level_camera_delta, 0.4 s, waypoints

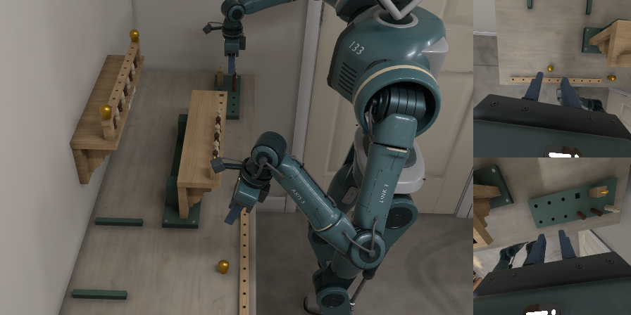R -1 924 1575, 0 100 0, 2 0 100, 26. L 6 870 841, -35 94 7, 20 0 98, 36. Base. Camera 1094, 1 64 77, 100 -2 0

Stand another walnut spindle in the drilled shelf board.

R510559589500500500500 L500500500 B500500500
